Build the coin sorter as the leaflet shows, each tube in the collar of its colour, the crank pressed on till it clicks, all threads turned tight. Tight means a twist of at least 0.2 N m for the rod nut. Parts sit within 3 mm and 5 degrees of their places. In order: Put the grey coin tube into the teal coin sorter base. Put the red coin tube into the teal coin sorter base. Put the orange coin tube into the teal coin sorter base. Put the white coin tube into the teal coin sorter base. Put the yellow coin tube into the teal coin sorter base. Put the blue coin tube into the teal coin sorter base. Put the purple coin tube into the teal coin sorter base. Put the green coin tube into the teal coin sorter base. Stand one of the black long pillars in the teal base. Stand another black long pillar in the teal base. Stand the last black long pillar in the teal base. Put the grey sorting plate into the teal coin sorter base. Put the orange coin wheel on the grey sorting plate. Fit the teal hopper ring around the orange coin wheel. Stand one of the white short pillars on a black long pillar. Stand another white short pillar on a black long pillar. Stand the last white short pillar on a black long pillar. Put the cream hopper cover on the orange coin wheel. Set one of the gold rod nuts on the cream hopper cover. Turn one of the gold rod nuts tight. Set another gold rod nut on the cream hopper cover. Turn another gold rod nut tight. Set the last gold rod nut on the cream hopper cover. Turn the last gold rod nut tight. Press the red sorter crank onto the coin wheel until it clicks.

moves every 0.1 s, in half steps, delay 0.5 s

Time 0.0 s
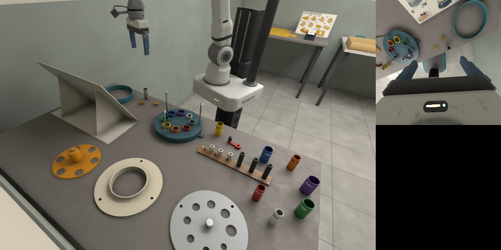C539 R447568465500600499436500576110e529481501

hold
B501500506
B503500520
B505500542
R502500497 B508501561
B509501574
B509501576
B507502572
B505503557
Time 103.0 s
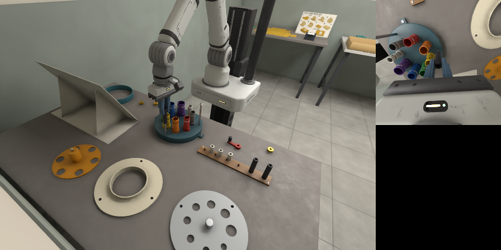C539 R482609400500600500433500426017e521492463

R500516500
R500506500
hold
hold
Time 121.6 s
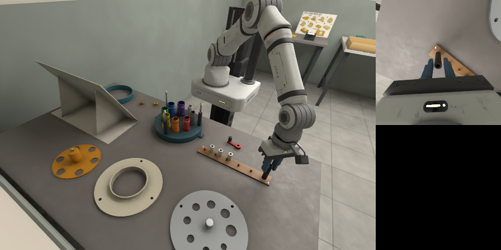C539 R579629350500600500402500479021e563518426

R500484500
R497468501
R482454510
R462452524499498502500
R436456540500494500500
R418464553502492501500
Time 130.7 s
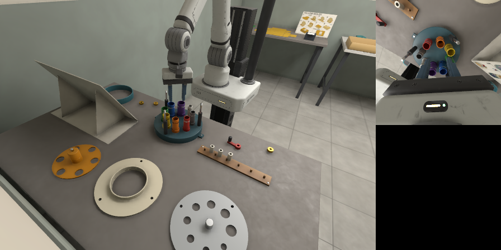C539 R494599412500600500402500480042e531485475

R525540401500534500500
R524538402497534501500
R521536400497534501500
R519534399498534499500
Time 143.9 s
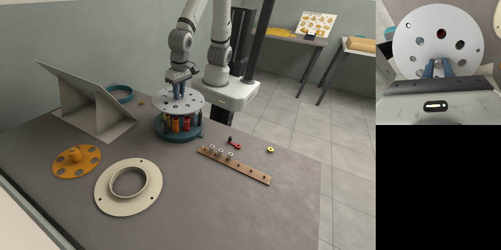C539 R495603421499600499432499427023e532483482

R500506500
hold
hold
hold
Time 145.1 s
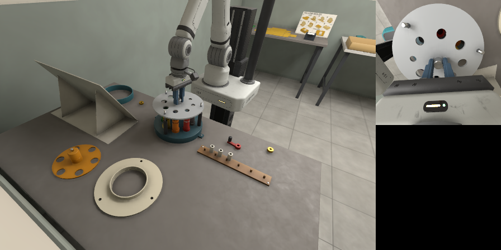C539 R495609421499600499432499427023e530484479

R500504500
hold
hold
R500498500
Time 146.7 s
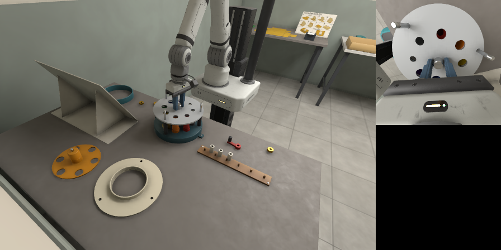C539 R495615421499600500432499427030e527486474

R446420488500518500500
R429422482500522500500
R415430478500526500500
R408440479500530500500
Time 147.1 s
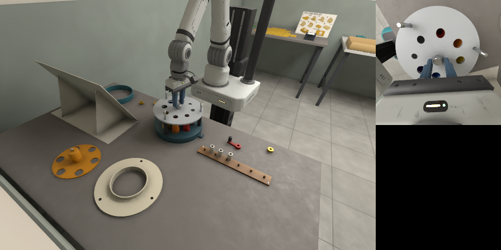C539 R494610421499600499432499427030e529485476

R403446478500530500500
R400450476500530500500
R400452476502532501500
R400452476502532501500
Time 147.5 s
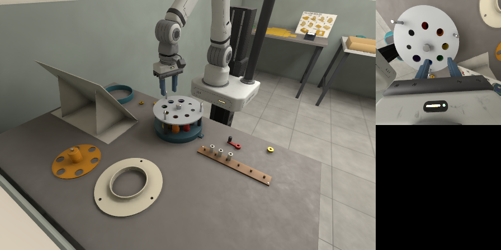C539 R482593418499600499423499437051e530483482

R401452475500532500500
R400452476500532500500
R400452476500530500500
R400454476500530500500
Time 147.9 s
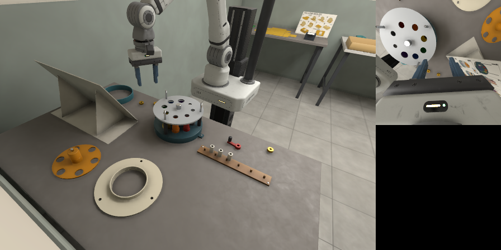C539 R464583414499600499412499453055e522486478

R398460475500532500500
R396470474499534502500
R398486475499532502500
R409502477500528500500
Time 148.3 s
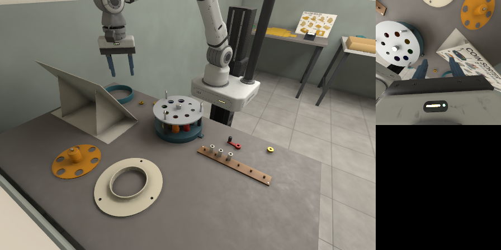C539 R443573409500600500403500475055e510493471

R429522482500522500500
R454534486499514502500
R481532493
R496522500
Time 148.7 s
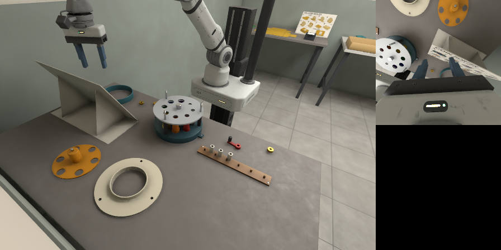C539 R419564403500600500400500500055e494505463

R500510500
hold
R500500500
hold
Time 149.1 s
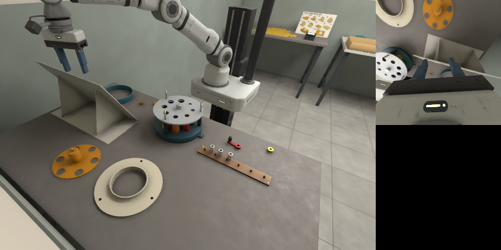C539 R406569400500600500401500514055e480522456

B502500501
B509500507
B519500515
B528501526
R500502496 B533501533
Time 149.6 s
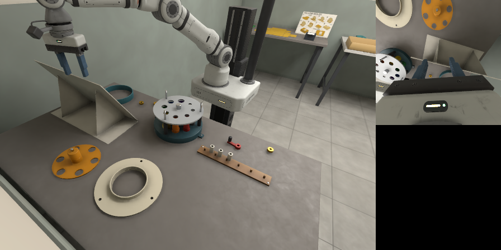C539 R406571400500600500401500514055e480523456

R502500497 B532502535
B528503532
B519504522
hold
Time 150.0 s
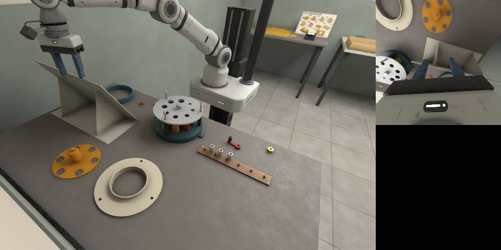C539 R404571394500600499401500513055e478522452

R499496509
hold
hold
hold
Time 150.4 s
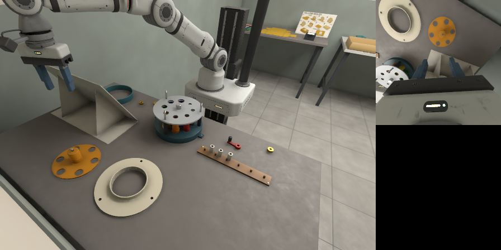C539 R407571371500600500400500504055e475523436

hold
hold
hold
hold
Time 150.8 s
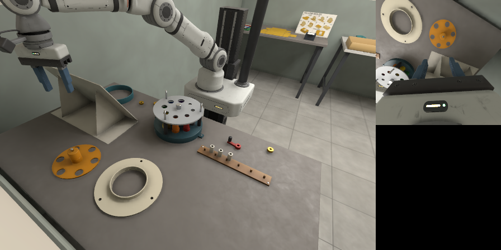C539 R407571370500600500400500504055e475522434

R497512498 B500500500
R494530494
R492554490
R490572489
R488592488
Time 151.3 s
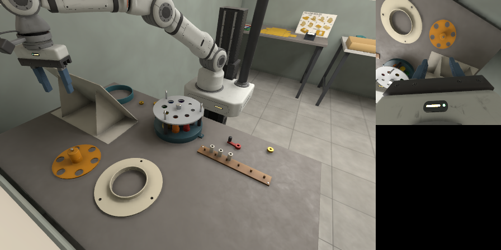C539 R407571370500600500400500504055e475522434

R487606487
R487610487
R488610488
R488604488
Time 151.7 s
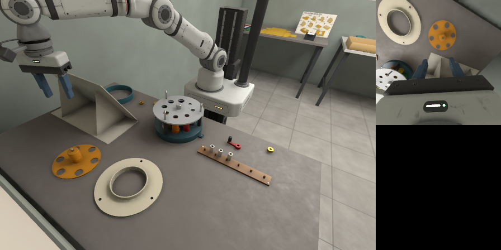C539 R406577369500600500400500504055e474524433

R489596487
R488580488
R490564489
R494544494
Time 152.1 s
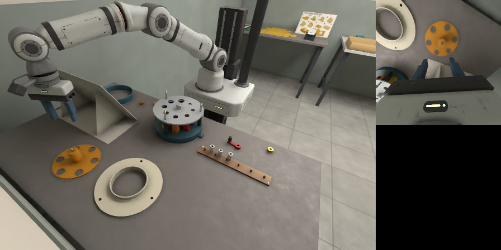C539 R404595367500600500400500504055e471531430

R497528498
R500512500
R500504500
hold
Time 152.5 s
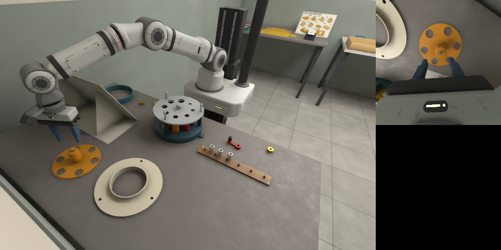C539 R401618364500600500400500504055e468541427

hold
hold
hold
hold
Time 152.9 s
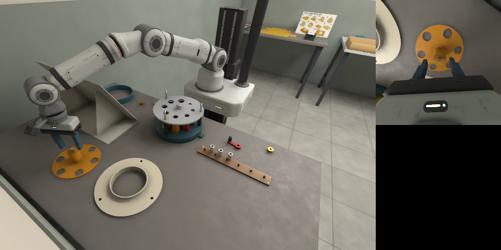C539 R400625363500600500400500504055e467545425

R499500502
R496504502500502500500
R495508501
R495510501
R497512501
R499512502
R500512500
R500510500
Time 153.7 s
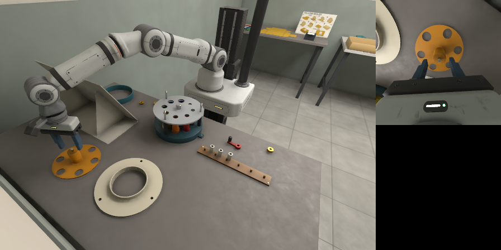C539 R400626363500600500400500504055e466546425

R500510500
R502510501
R502512501
R500510500
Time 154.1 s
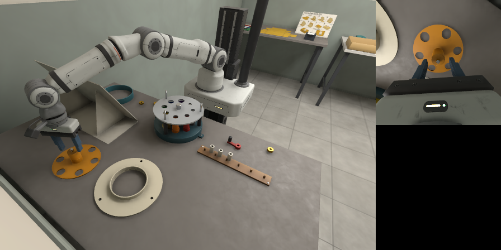C539 R399628363500600500400500505055e466547425

R500510500
R500510500
R502512501
R500512500
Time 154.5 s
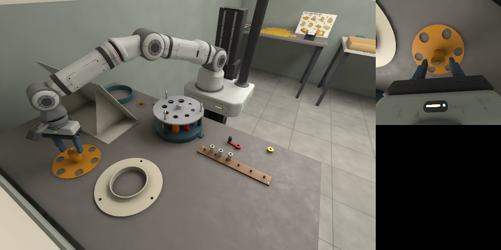C539 R399631363500600500400500505055e466548425

R500512500500500500491
R500510500
R500508500
hold
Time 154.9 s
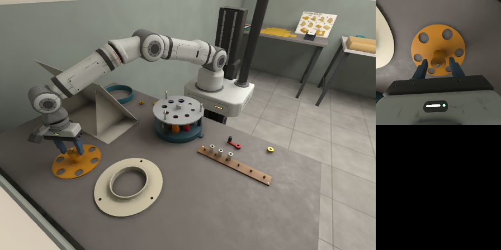C539 R399633363500600500400500505055e465549425

hold
R502498501500500500460
R502500501500500500460
R500500500500500500463
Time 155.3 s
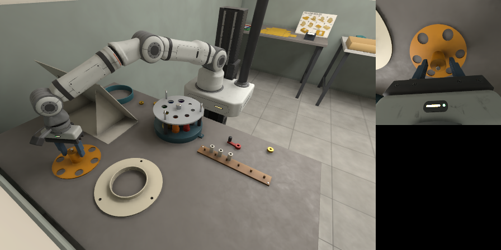C539 R399635363500600500400500505054e465551425

hold
hold
hold
R501486503
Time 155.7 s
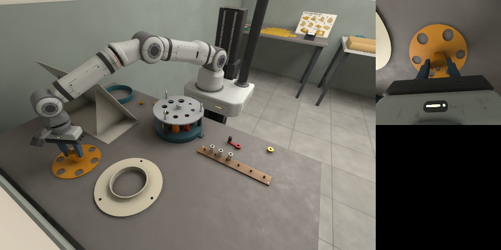C539 R399636363500600500400500505042e465551424

R502470504
R506446506
R511428509
R512408512
R513398513
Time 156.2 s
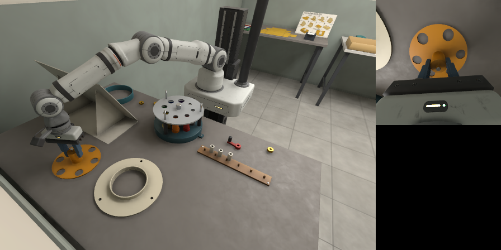C539 R399636363500600500400500505037e465551424

R513394513
R513394513
R512392512
R512392512
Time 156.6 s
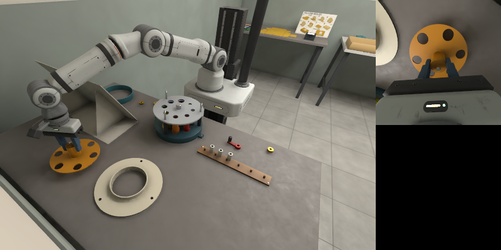C539 R400629364500600500400500505037e467544426

R513392510
R513394510
R513400510
R512410512
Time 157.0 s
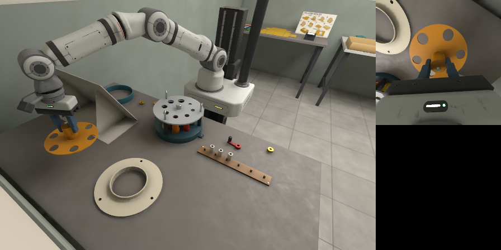C539 R403605367500600500400500505037e471532430

R510426511
R508440510
R507460507
R506476506
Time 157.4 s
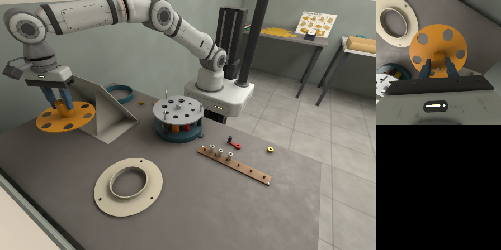C539 R405582369500600500400500505037e474525433

R503488502
hold
hold
hold
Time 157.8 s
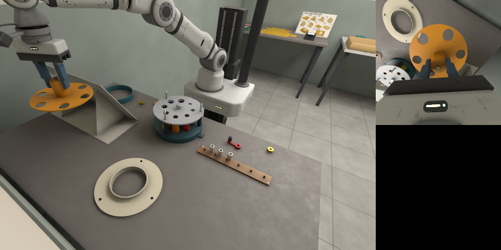C539 R407568371500600500400500505037e475522434

B499500499
B491500493
B478500482
R503494507500502500500 B466501470
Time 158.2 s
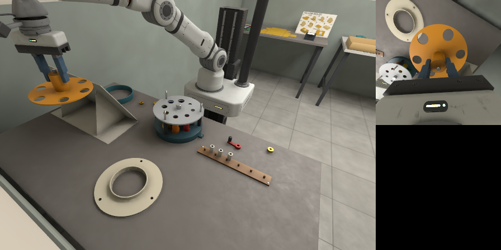C539 R408563372500600500400500505037e476521434

R502494508 B460500463
B464499463
R498502499 B476498467
hold
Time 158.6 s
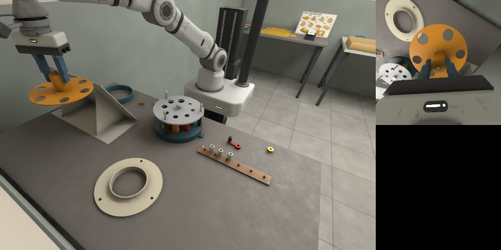C539 R408564373500600500400500505037e476521436

hold
R500500496
hold
R503496502
